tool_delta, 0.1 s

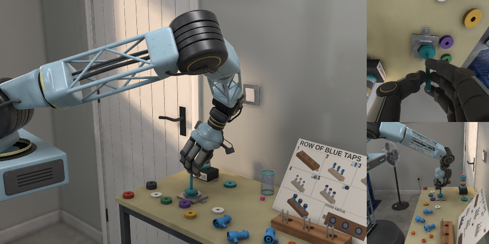R 24 537 1446, -42 89 19, -63 -14 -76, 4, tips 0 -14 176, 30 3 176, 0 13 179, -30 4 176. Camera 1387, -1 25 97, 100 2 0

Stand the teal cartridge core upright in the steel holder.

R502500505500500500496t500507497i500500500m500487495r500500500
